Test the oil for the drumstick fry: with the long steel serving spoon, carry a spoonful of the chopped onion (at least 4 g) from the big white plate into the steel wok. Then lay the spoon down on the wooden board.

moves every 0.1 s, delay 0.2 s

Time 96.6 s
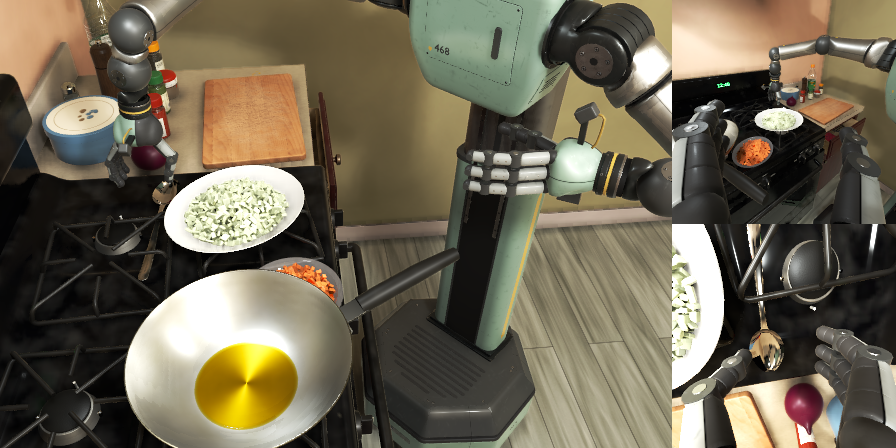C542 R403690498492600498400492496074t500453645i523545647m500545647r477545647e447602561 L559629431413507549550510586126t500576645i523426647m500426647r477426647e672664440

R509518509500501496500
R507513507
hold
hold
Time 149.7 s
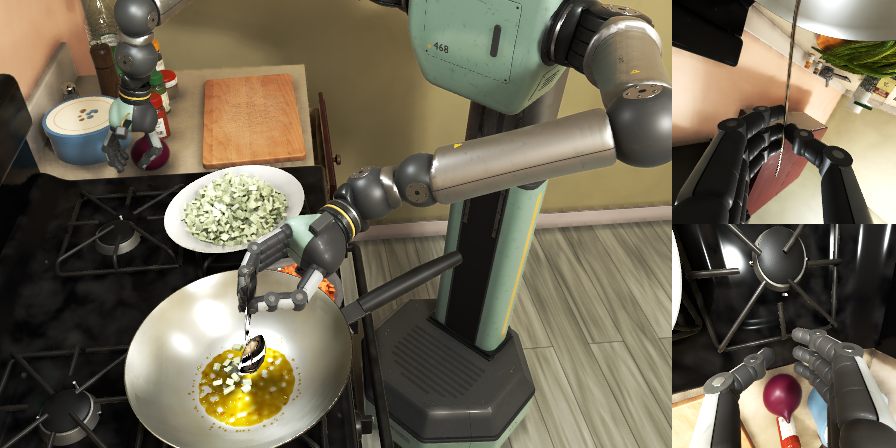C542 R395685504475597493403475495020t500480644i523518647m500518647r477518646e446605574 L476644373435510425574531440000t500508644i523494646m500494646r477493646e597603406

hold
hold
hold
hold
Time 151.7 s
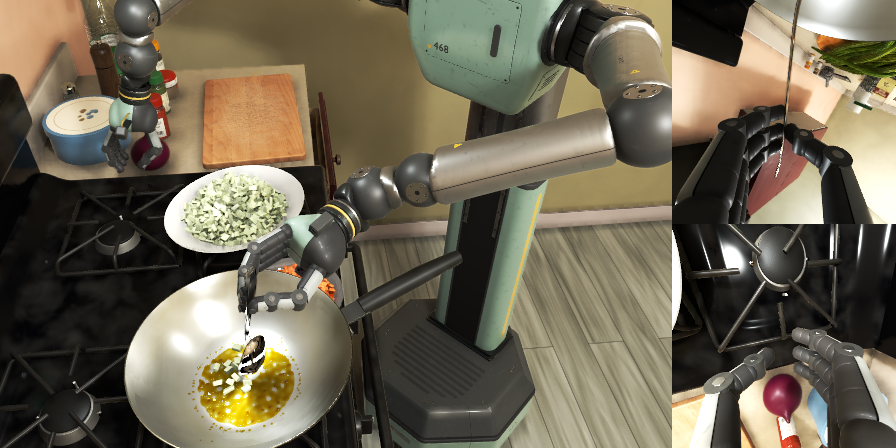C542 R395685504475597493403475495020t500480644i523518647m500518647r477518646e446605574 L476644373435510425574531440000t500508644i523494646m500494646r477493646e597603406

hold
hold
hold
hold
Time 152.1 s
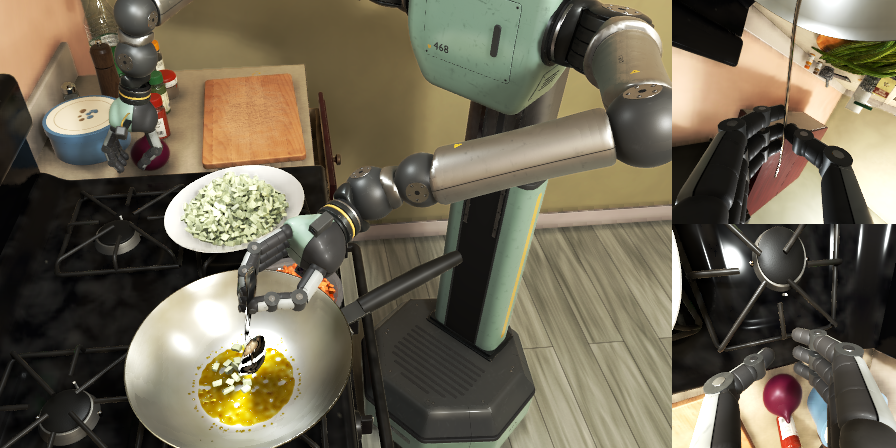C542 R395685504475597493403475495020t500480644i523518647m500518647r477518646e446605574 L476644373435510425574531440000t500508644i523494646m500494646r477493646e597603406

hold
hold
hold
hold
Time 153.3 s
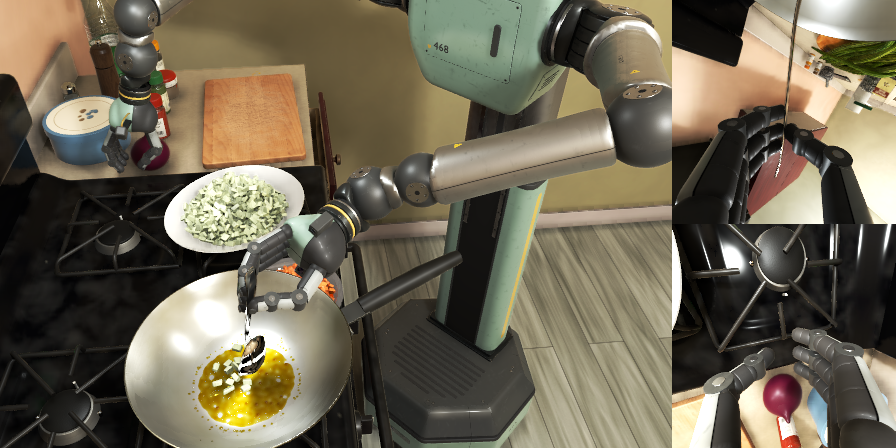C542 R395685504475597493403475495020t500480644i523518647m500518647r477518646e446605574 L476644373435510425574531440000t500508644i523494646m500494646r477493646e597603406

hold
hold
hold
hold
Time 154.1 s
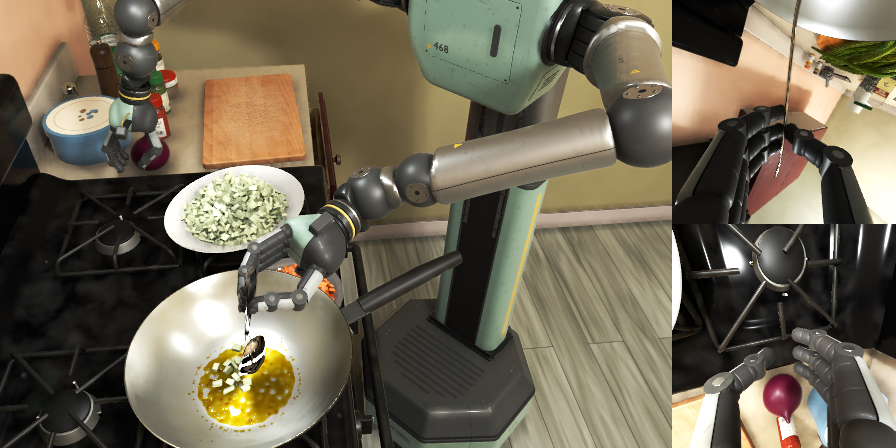C542 R395685504475597493403475495020t500480644i523518647m500518647r477518646e446605574 L476644373435510425574531440000t500508644i523494646m500494646r477493646e597603406

hold
hold
hold
hold
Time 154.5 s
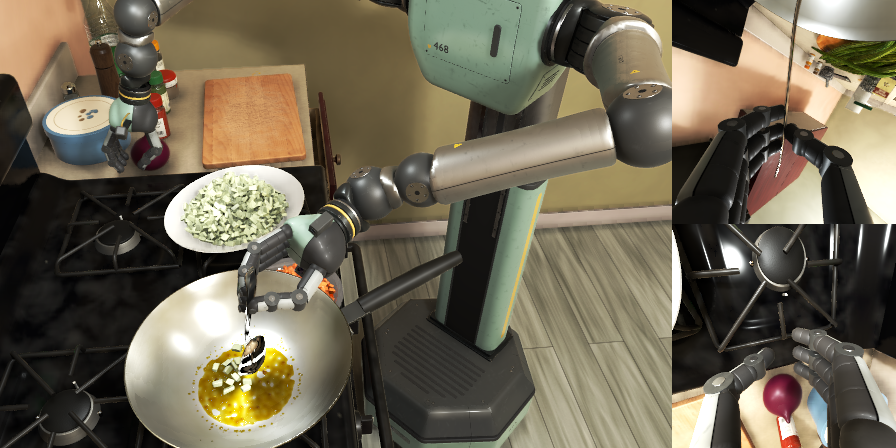C542 R395685504475597493403475495020t500480644i523518647m500518647r477518646e446605574 L476644373435510425574531440000t500508644i523494646m500494646r477493646e597603406

hold
hold
hold
hold
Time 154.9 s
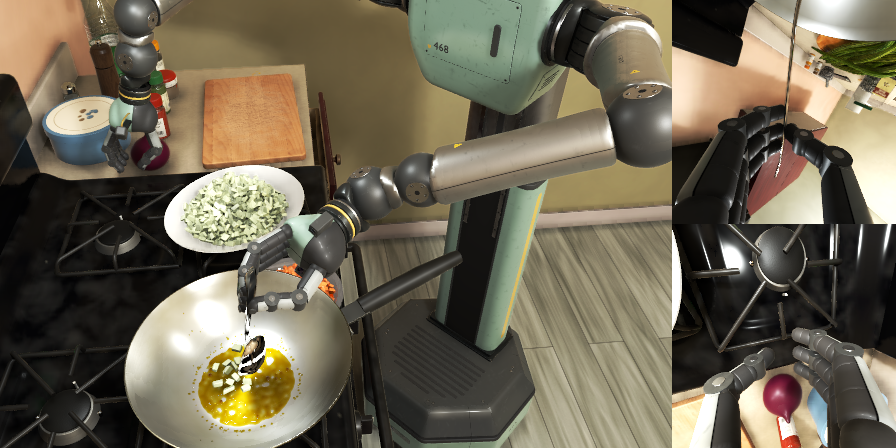C542 R395685504475597493403475495020t500480644i523518647m500518647r477518646e446605574 L476644373435510425574531440000t500508644i523494646m500494646r477493646e597603406

hold
hold
hold
hold
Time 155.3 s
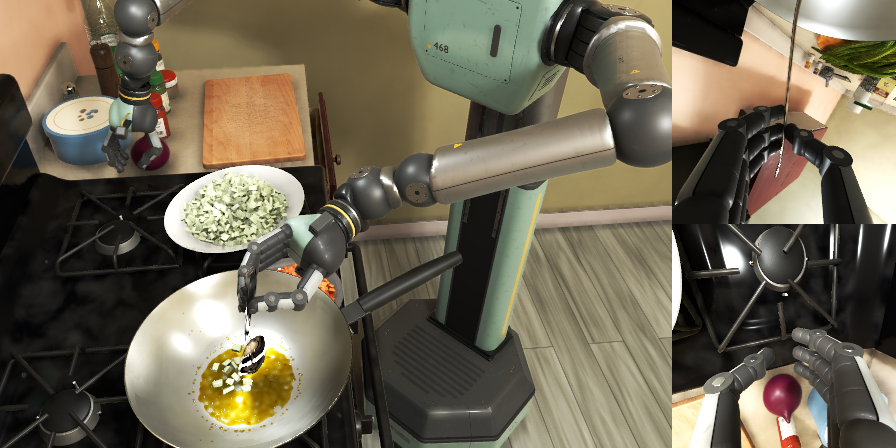C542 R395685504475597493403475495020t500480644i523518647m500518647r477518646e446605574 L476644373435510425574531440000t500508644i523494646m500494646r477493646e597603406

hold
hold
hold
hold
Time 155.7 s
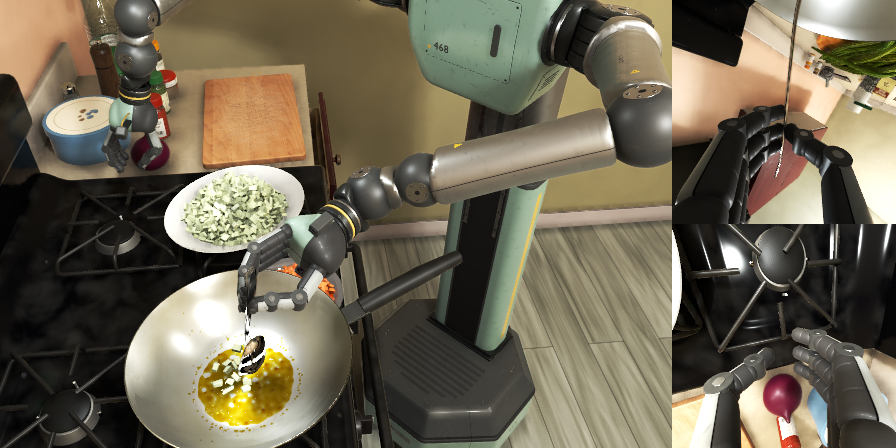C542 R395685504475597493403475495020t500480644i523518647m500518647r477518646e446605574 L476644373435510425574531440000t500508644i523494646m500494646r477493646e597603406

hold
hold
hold
hold
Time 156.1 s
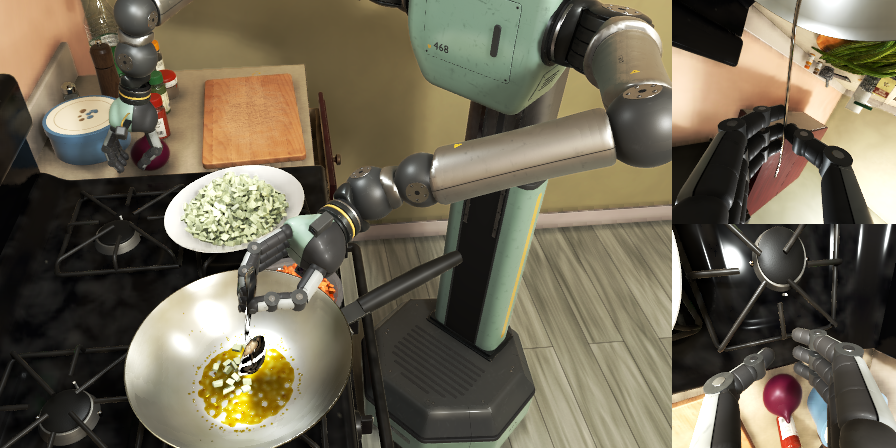C542 R395685504475597493403475495020t500480644i523518647m500518647r477518646e446605574 L476644373435510425574531440000t500508644i523494646m500494646r477493646e597603406

hold
hold
hold
hold
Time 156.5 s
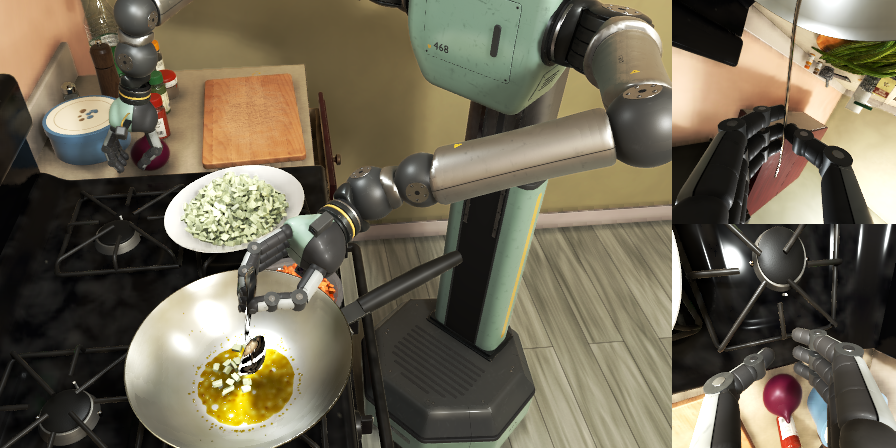C542 R395685504475597493403475495020t500480644i523518647m500518647r477518646e446605574 L476644373435510425574531440000t500508644i523494646m500494646r477493646e597603406

hold
hold
hold
hold
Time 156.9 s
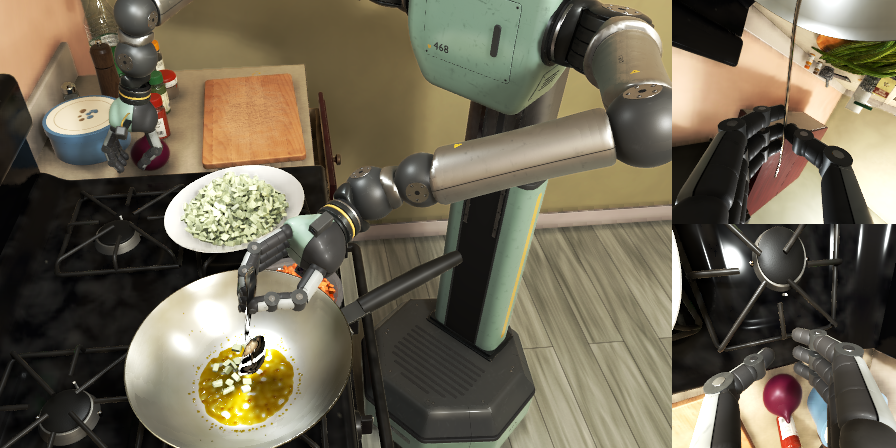C542 R395685504475597493403475495020t500480644i523518647m500518647r477518646e446605574 L476644373435510425574531440000t500508644i523494646m500494646r477493646e597603406

hold
Lt500477487i500516492
hold
hold
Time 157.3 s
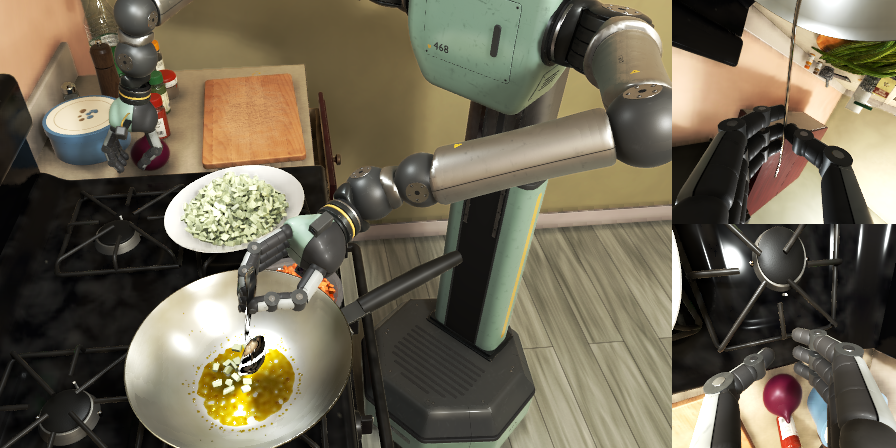C542 R395685504475597493403475495020t500480644i523518647m500518647r477518646e446605574 L476644373435510425574531440000t500508644i523494646m500494646r477493646e597603406

hold
hold
hold
hold
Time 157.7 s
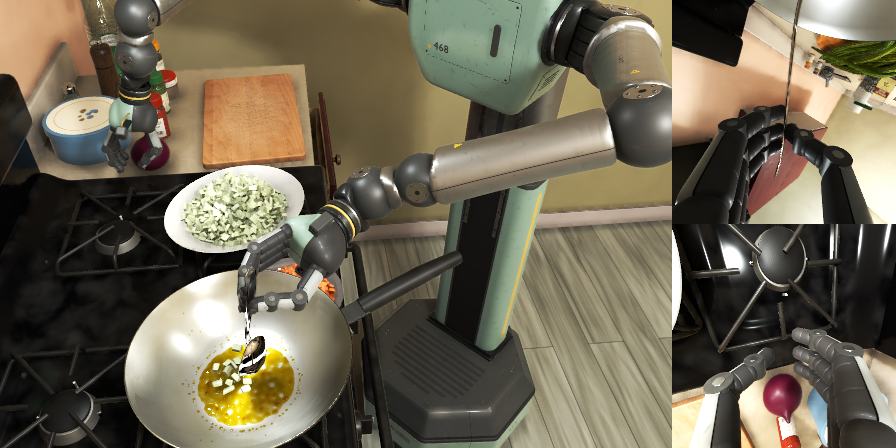C542 R395685504475597493403475495020t500480644i523518647m500518647r477518646e446605574 L476644373435510425574531440000t500508644i523494646m500494646r477493646e597603406

hold
hold
hold
hold
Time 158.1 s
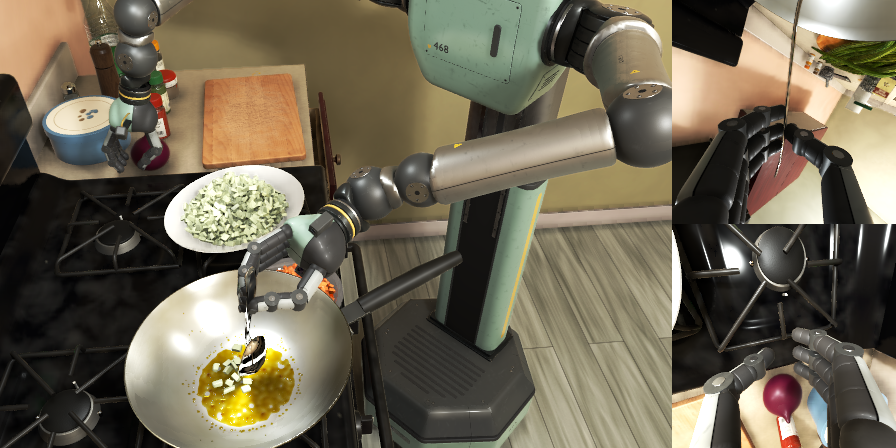C542 R395685504475597493403475495020t500480644i523518647m500518647r477518646e446605574 L476644373435510425574531440000t500508644i523494646m500494646r477493646e597603406

hold
hold
hold
hold
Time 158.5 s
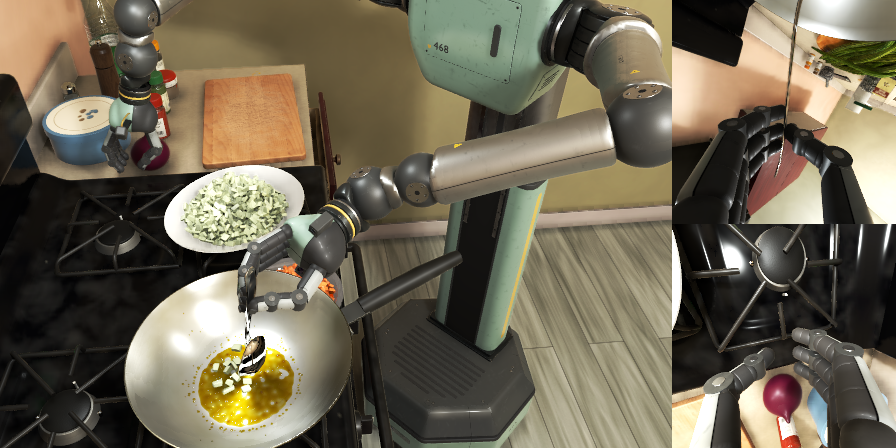C542 R395685504475597493403475495020t500480644i523518647m500518647r477518646e446605574 L476644373435510425574531440000t500508644i523494646m500494646r477493646e597603406

hold
hold
hold
hold
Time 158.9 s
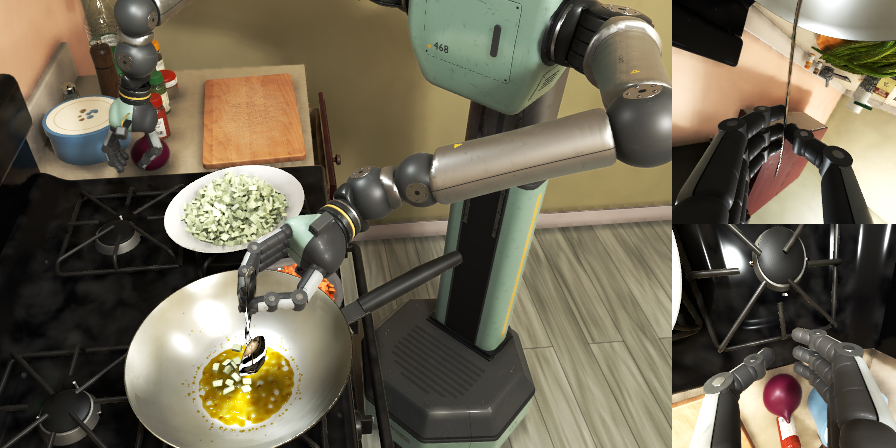C542 R395685504475597493403475495020t500480644i523518647m500518647r477518646e446605574 L476644373435510425574531440000t500508644i523494646m500494646r477493646e597603406

hold
hold
hold
hold
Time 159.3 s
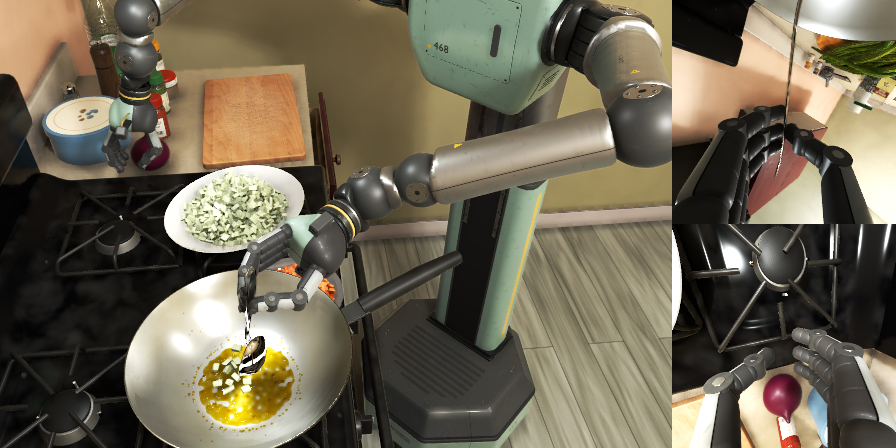C542 R395685504475597493403475495020t500480644i523518647m500518647r477518646e446605574 L476644373435510425574531440000t500508644i523494646m500494646r477493646e597603406

hold
hold
hold
hold
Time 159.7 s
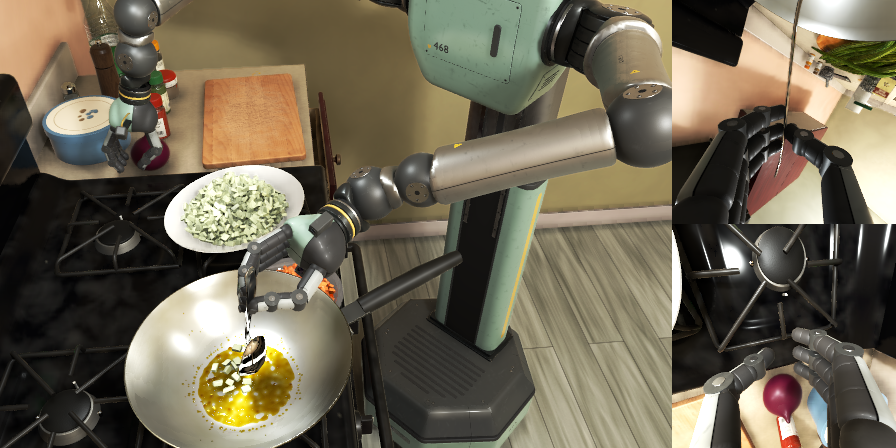C542 R395685504475597493403475495020t500480644i523518647m500518647r477518646e446605574 L476644373435510425574531440000t500508644i523494646m500494646r477493646e597603406

hold
hold
hold
hold
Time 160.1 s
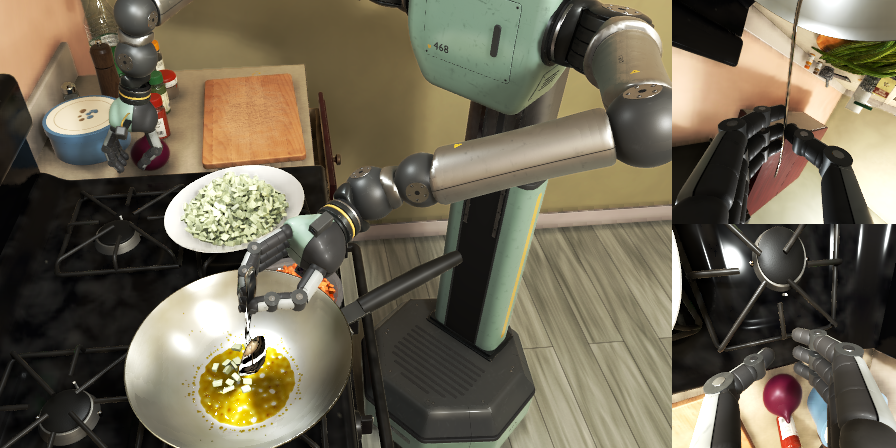C542 R395685504475597493403475495020t500480644i523518647m500518647r477518646e446605574 L476644373435510425574531440000t500508644i523494646m500494646r477493646e597603406

hold
hold
hold
hold
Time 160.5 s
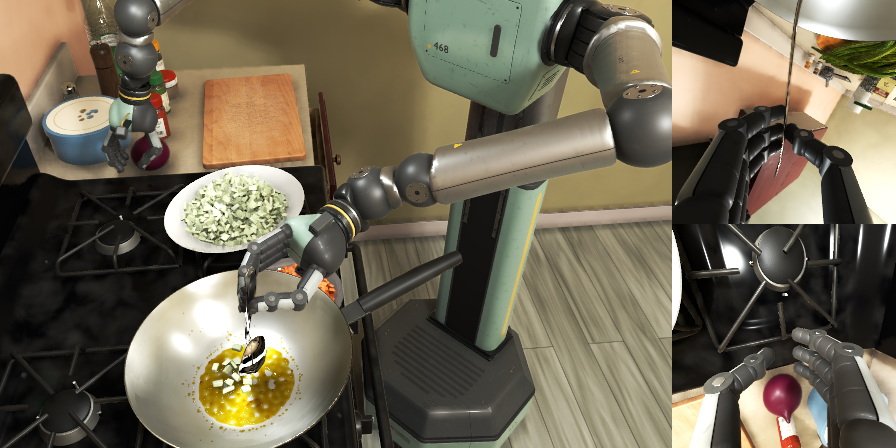C542 R395685504475597493403475495020t500480644i523518647m500518647r477518646e446605574 L476644373435510425574531440000t500508644i523494646m500494646r477493646e597603406

hold
hold
hold
hold
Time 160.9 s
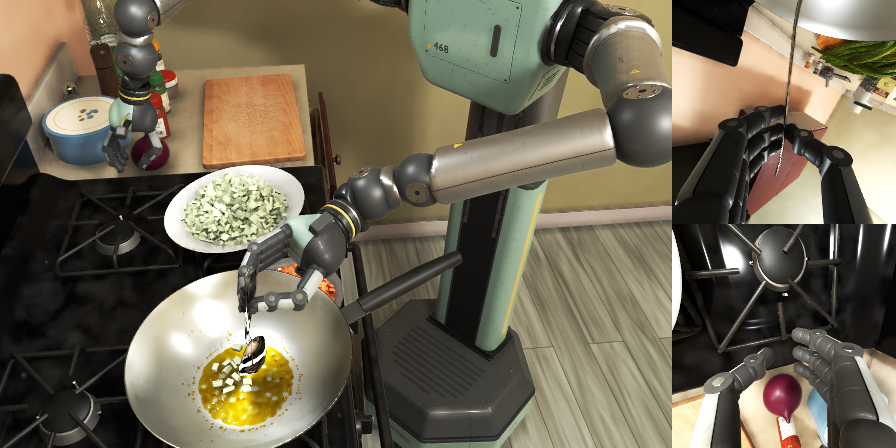C542 R395685504475597493403475495020t500480644i523518647m500518647r477518646e446605574 L476644373435510425574531440000t500508644i523494646m500494646r477493646e597603406

hold
hold
hold
hold
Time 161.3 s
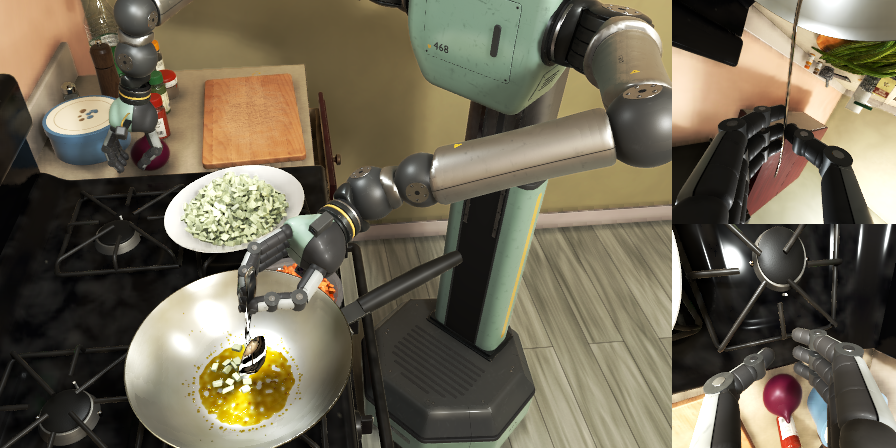C542 R395685504475597493403475495020t500480644i523518647m500518647r477518646e446605574 L476644373435510425574531440000t500508644i523494646m500494646r477493646e597603406

hold
hold
hold
hold
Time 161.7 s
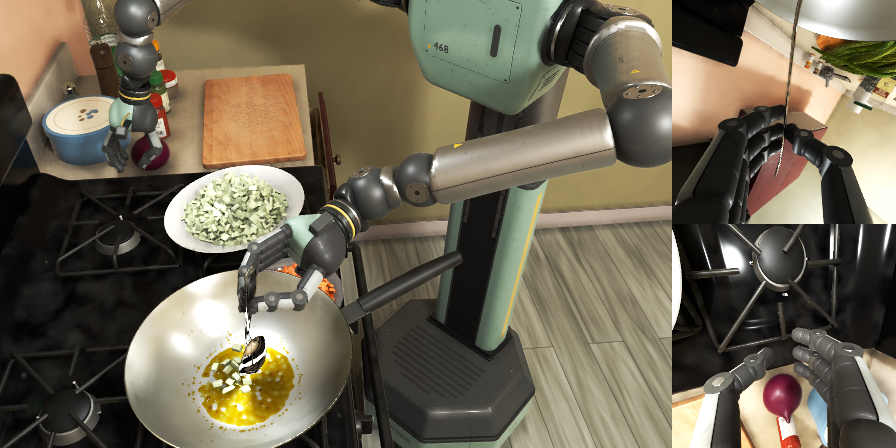C542 R395685504475597493403475495020t500480644i523518647m500518647r477518646e446605574 L476644373435510425574531440000t500508644i523494646m500494646r477493646e597603406

hold
hold
hold
hold
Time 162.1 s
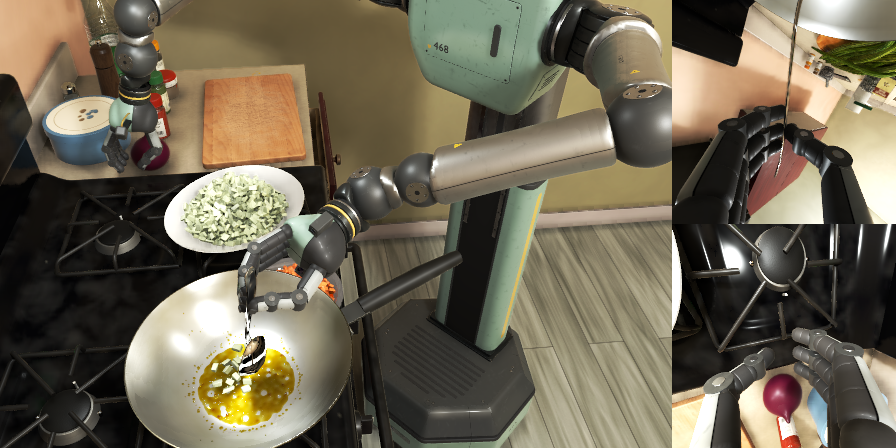C542 R395685504475597493403475495020t500480644i523518647m500518647r477518646e446605574 L476644373435510425574531440000t500508644i523494646m500494646r477493646e597603406

hold
hold
hold
hold
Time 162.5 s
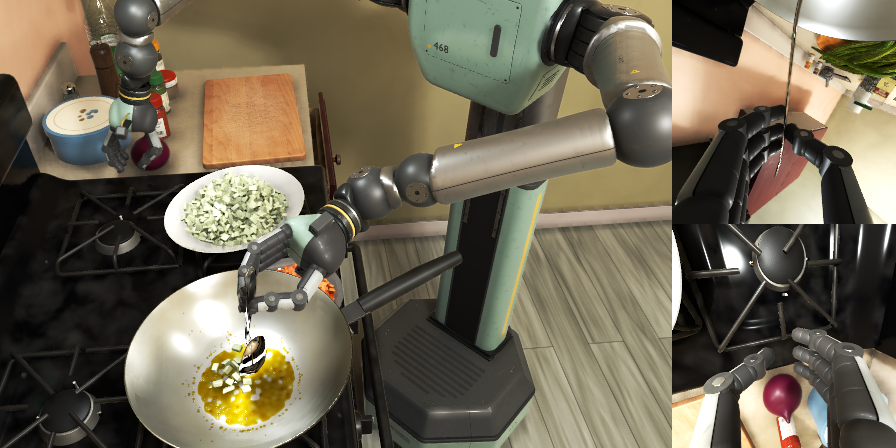C542 R395685504475597493403475495020t500480644i523518647m500518647r477518646e446605574 L476644373435510425574531440000t500508644i523494646m500494646r477493646e597603406

hold
hold
hold
hold
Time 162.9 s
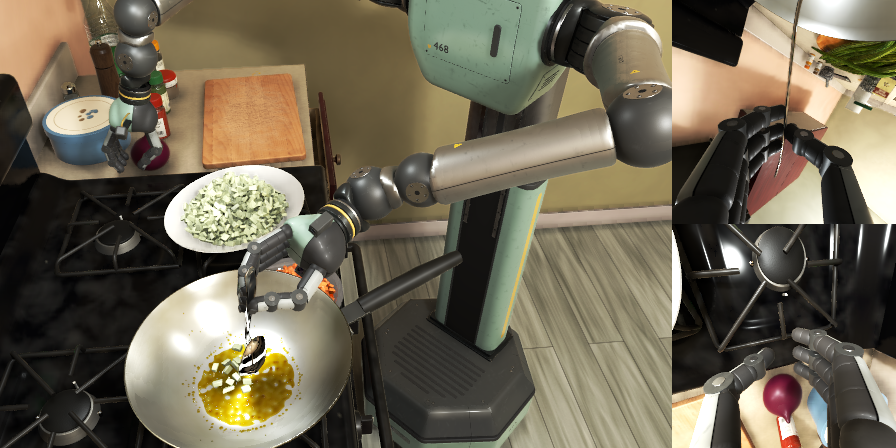C542 R395685504475597493403475495020t500480644i523518647m500518647r477518646e446605574 L476644373435510425574531440000t500508644i523494646m500494646r477493646e597603406

hold
hold
hold
hold
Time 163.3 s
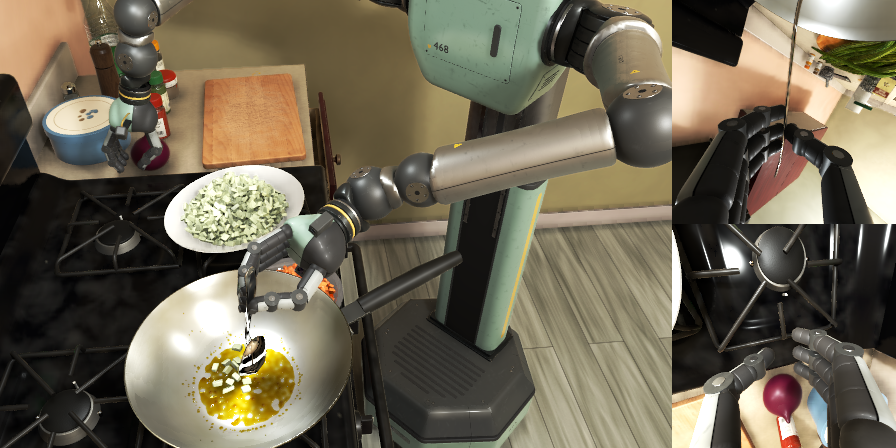C542 R395685504475597493403475495020t500480644i523518647m500518647r477518646e446605574 L476644373435510425574531440000t500508644i523494646m500494646r477493646e597603406

hold
hold
hold
Rt500497501i500503500m500503500r500503501 L501490499503501502500
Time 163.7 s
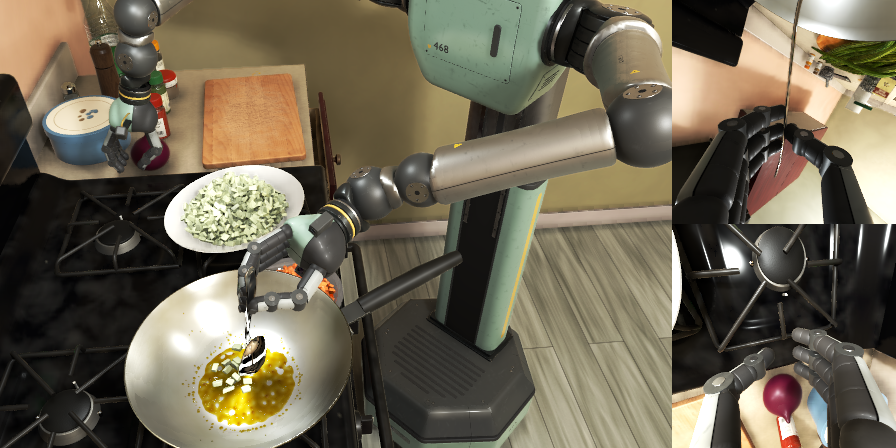C542 R395685504475597493403475495020t500480644i523518647m500518647r477518646e446605574 L476644373435510425574531440000t500508644i523494646m500494646r477493646e597603406

Rt500494501i500506500m500507500r500506501 L500480498506503503500
Rt500491501i500510500m500510500r500510500 L500468497511505505500e515498497
Rt500489500i500511500m500511500r500511500 L499459497514507506500
Rt500487500i500512500m500512500r500512500 L498456499515507507500
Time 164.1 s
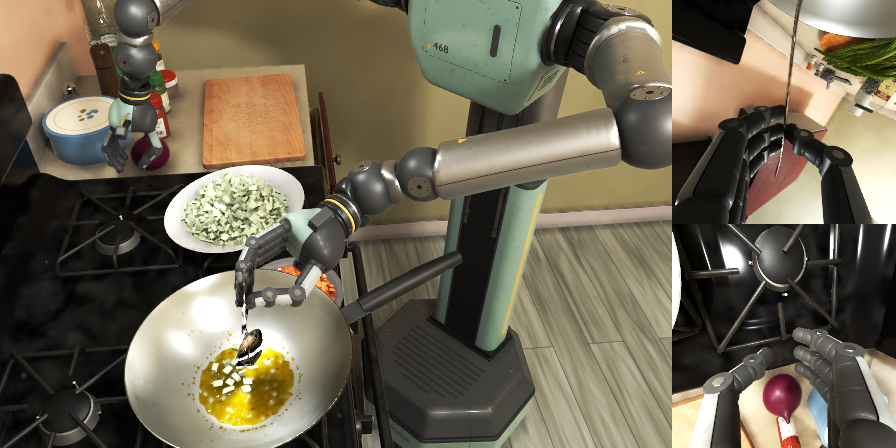C542 R395686504475597493403475495024t500478645i523520647m500520647r477520647e446605574 L475640373433512427572535440000t500508644i523494646m500494646r477493646e600603405

Rt500487500i500512500m500512500r500512500 L497459504516508507500
Rt500487500i500512500m500512500r500512500 L493466517516508507500e503494501
R502499501t500487500i500512500m500512500r500512500 L490477530514508508500e497496501
R507496505498499498500t500489500i500510500m500510500r500511500 L487491543511508507500e492501501
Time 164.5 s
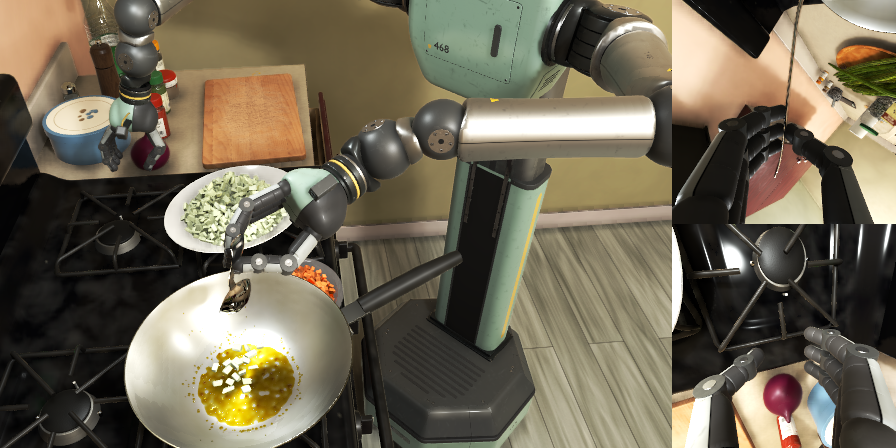C542 R395685504475597493403475495050t500466645i523533647m500533647r477533647e446605574 L473623373424520438561555443000t500508644i523494646m500494646r477493646e607602404

R513492509495499496500m500507499 L487503550509507506500e488505501
R517490512493498494500 L487508553507506506500e484508501
R519489513493497493500 L487509554507506506500e483508502
R520489513493497493500 L488510553507506505500
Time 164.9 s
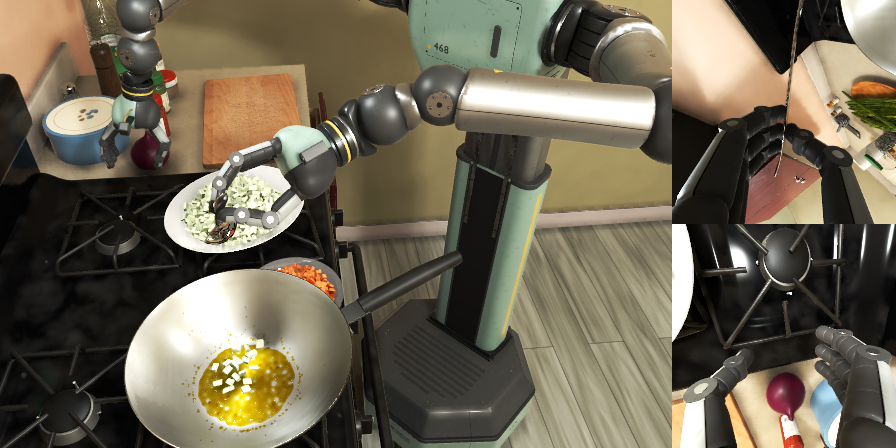C542 R397684506478597490403477495074t500454645i523545647m500545647r477546647e446605579 L468619389416522450549570448000t500508644i523494646m500494646r477493646e605601405

R520489512493497493500 L488510551507506505500
R519488511493497493500 L487510550507505506500
R520488511492497493500 L488512551507505506500e475510505
R520489512492497493500 L489513551506506505500e477510506
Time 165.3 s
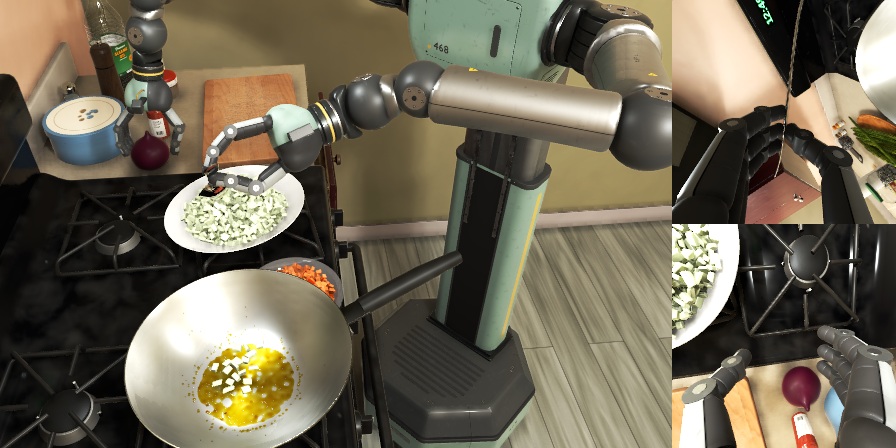C542 R405680511488597479401486493078t500452645i523546647m500547646r477547647e448606591 L461623412410519460538579452000t500508644i523494646m500494646r477493646e597605405

R520489513493497493500 L490515550505506505500e477511507
R520489513493497493500 L491519548504506505500e476512508
R520489512493497493500 L491520545503506506500e475509510
R520489511493497493500 L492523543502506505500e474509512
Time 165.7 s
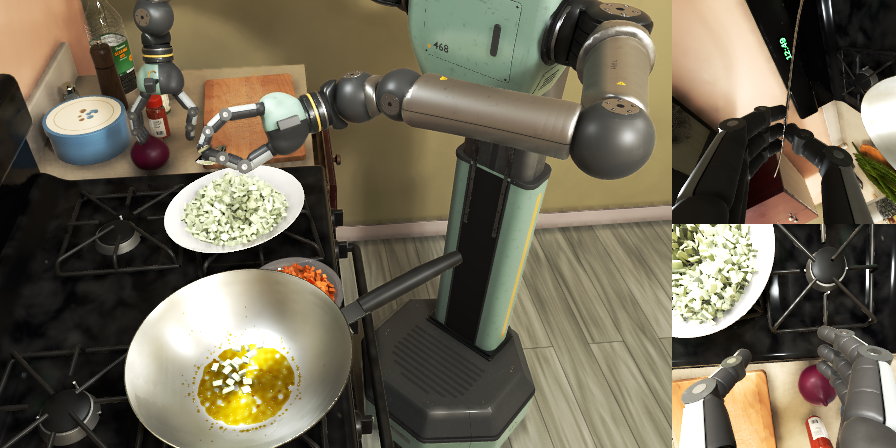C542 R413675517499595468401496489078t500452645i523546647m500547646r477547647e452608603 L455629435406515469529585456000t500508644i523495646m500494646r477493646e587610408

R519489511493497493500 L493524541501505505500e472508513
R520489512492497493500 L494526541501505505500e469506518
R520489512492497493500 L494526541501505506500e465504522
R520490512493497493500 L494525542501506506500e464506525
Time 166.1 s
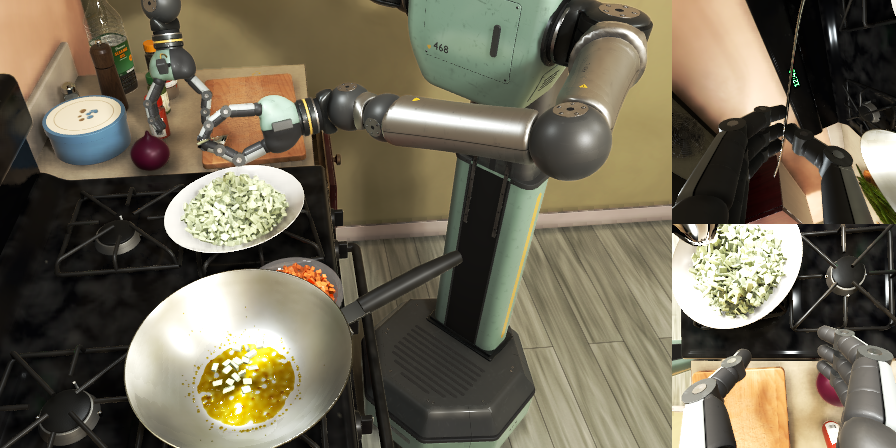C542 R421671522510591459401504485078t500452645i523546647m500547646r477547647e456610612 L450639454403509477519588457000t500508644i523495646m500494646r477493646e576613413

R520492511493497493500 L494526541501506505500e465511527
R518496506494498494500 L494525538501505505500e467514529
R516502501496499496500 L495524536501504505500e469517530
R513506497497499497500 L496519529501504504500e477516524
